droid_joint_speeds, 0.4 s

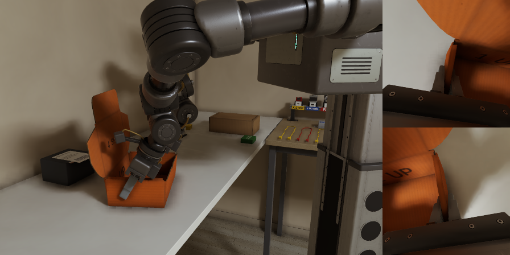R joints 84 12 -129 114 -69 -48 28, 476 -176 840, 49 -11 -87, -22 -98 0, 9. L joints 82 5 -121 93 -49 -39 -21, 554 31 840, 50 -12 -86, -23 -97 0, 9. Torso joints 801. Base. Camera 494 782 1191, -15 -96 -23, -99 15 0

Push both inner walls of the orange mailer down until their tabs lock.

[0.00, 0.01, 0.01, -0.02, 0.02, 0.01, -0.04, 0.93, -0.09, 0.01, -0.09, -0.04, 0.24, -0.21, -0.14, 0.94, -0.002, 0.000, 0.000, 0.000]
